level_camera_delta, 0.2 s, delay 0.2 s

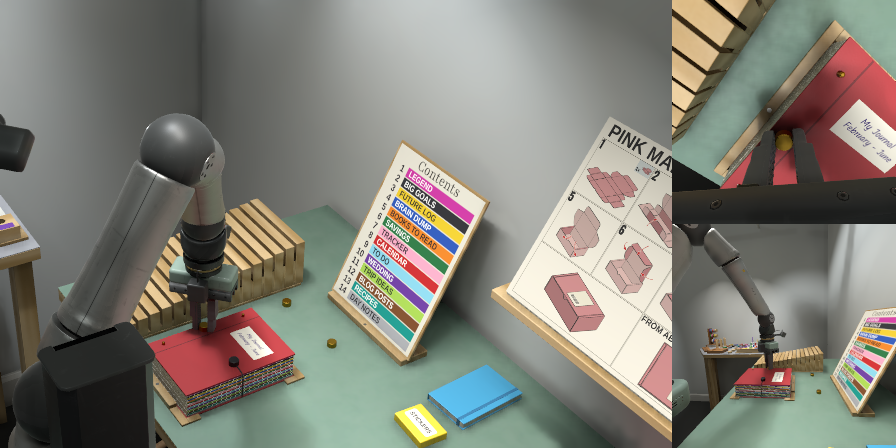R -160 1211 1521, 0 100 0, 98 0 -21, 17. Camera 1282, 3 54 84, 100 -6 0

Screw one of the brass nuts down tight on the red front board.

R500501500500587500494
